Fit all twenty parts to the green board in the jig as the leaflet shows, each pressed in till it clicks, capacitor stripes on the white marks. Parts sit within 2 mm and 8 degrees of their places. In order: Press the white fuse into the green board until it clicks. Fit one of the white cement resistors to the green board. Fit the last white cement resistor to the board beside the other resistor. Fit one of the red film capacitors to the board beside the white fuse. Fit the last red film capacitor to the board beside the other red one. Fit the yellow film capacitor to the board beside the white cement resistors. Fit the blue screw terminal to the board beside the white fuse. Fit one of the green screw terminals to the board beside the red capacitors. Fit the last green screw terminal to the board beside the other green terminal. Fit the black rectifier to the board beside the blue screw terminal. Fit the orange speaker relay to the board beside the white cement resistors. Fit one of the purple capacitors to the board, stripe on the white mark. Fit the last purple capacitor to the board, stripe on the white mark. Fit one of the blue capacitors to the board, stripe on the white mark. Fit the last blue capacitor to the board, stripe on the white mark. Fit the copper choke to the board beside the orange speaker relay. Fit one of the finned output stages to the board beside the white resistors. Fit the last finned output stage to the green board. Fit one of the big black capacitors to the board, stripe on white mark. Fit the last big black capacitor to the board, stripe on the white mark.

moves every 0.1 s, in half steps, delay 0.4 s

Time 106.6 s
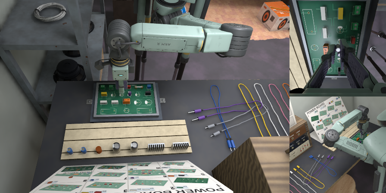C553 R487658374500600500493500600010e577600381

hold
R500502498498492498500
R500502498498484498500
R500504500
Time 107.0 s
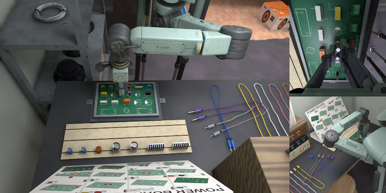C553 R487660374500600501493499600010e577601381

R500506500500494500500
R500510500
R500512500
R500512500
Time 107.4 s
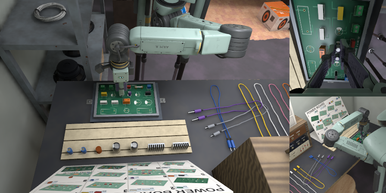C553 R487660374501600500486500599010e577600381

R500512500
R500510500
R500514500
hold
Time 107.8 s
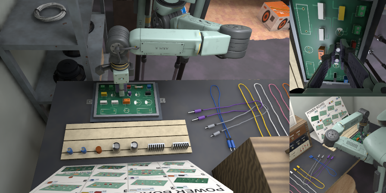C553 R487663374501600500485500599010e577601381

hold
R500506500
R500500500
R502498500
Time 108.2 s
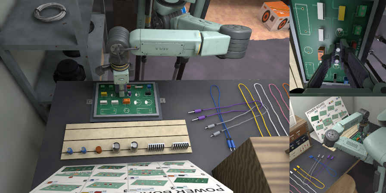C553 R487663374501600499485501599010e577601380

hold
hold
hold
R500498500500500500515
hold
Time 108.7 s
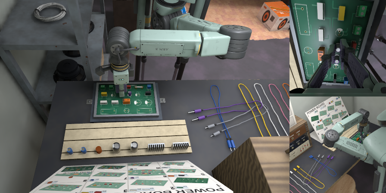C553 R487663374501600500485500599010e577601381

R500500500
hold
hold
hold
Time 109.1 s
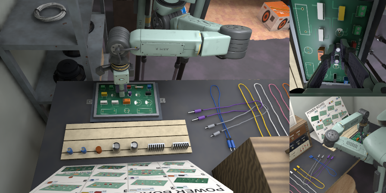C553 R487663374500600500485500599018e577601381

R500492500
R500476500
R493464482500502500500
R479462453
R465474426500502500500
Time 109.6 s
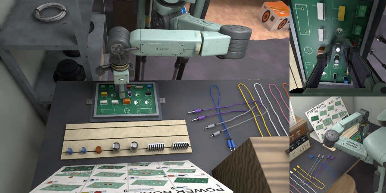C553 R487662374501600500485500599025e577600381

R458488411500502500500
R455498407500504500500
R455502403
R455502403498504500500
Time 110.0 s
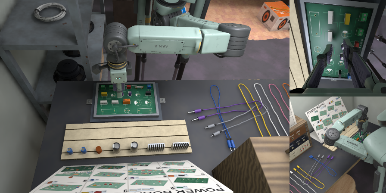C553 R483655365500600500486500599025e572599379

R455502401498504500500
R455502401498504502500
R455502403498504502500
R457502405
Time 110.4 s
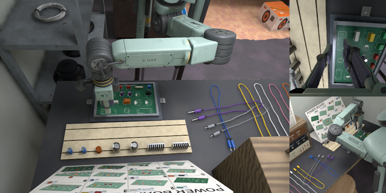C553 R474655345501600501489499599025e559601372

R460502415496502500500
R467506428496502500500
R476514448
R486518467
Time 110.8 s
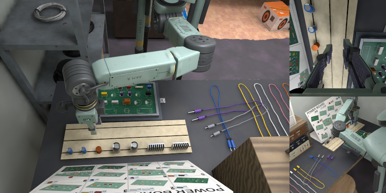C553 R465655326500600502491498600025e543605368

R493516484
R498510496
hold
hold
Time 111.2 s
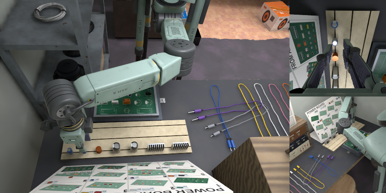C553 R459657314500600501492499600025e532608366

hold
R500516500
R498528500502500498500
R498528498
